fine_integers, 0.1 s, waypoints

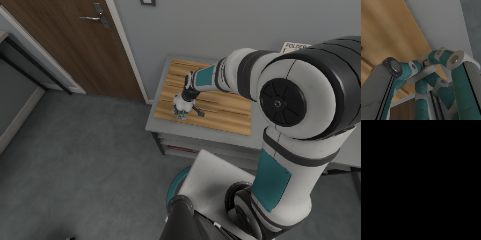R 315 405 82, -11 24 -97, -41 87 26, 10, tips 0 -13 147, 28 -9 150, 7 11 149, -7 11 149, -27 -8 150. Base. Camera -6 219 765, 37 21 -90, 49 -87 0
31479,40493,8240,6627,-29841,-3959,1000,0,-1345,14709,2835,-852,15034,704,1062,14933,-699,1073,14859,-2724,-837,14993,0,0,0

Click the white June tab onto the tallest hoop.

33656,36921,9464,4777,-30132,-3729,0,0,10,13926,1501,-506,14578,304,-80,14365,-140,-249,14072,-1477,-537,14550,6,73,0
